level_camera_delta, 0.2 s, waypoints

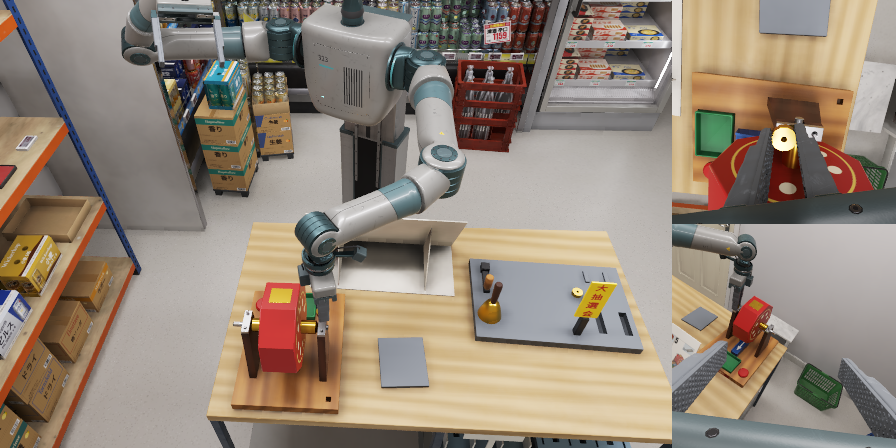R -363 606 1139, 18 51 -84, -93 -20 -32, 128. L -59 988 677, -1 100 0, 20 0 -98, 25. Base. Camera 1216, -2 72 69, 100 3 0

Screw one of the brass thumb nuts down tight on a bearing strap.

R500500501500500500500 L500505501499500499475 B500500500
